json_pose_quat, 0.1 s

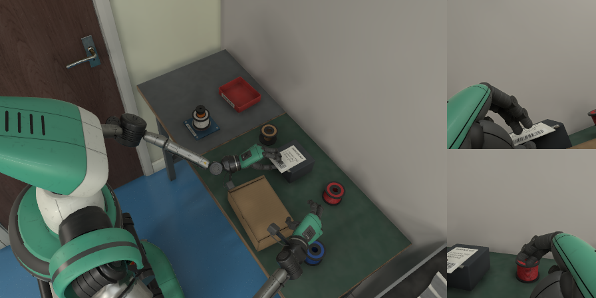R 632 -217 137, 29 69 -66, 92 -1 40, 69, tips 15 5 124, 24 89 125, 6 89 125, -10 40 66, -22 39 60. L 690 5 82, 79 -37 -48, -54 -6 -84, 15, tips 15 -32 124, 24 -61 125, 6 -62 125, -9 -40 66, -21 -39 60. Base. Camera 154 -591 1235, 28 52 -81, 89 -46 1
{"right": {"position": [0.632, -0.217, 0.137], "rotation": [0.123, -0.591, -0.694, -0.392], "gripper": 0.069, "thumb": [0.015, 0.005, 0.124], "index": [0.024, 0.089, 0.125], "middle": [0.006, 0.089, 0.125], "ring": [-0.010, 0.040, 0.066], "little": [-0.022, 0.039, 0.060]}, "left": {"position": [0.690, 0.005, 0.082], "rotation": [0.210, -0.560, 0.654, -0.463], "gripper": 0.015, "thumb": [0.015, -0.032, 0.124], "index": [0.024, -0.061, 0.125], "middle": [0.006, -0.062, 0.125], "ring": [-0.009, -0.040, 0.066], "little": [-0.021, -0.039, 0.060]}, "base": [0.000, 0.000, 0.000]}

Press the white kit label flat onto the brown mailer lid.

{"right": {"thumb": [0.014, 0.005, 0.124], "little": [-0.021, 0.039, 0.060]}, "left": {"position": [0.690, 0.005, 0.081], "middle": [0.006, -0.061, 0.125], "ring": [-0.009, -0.040, 0.065]}}
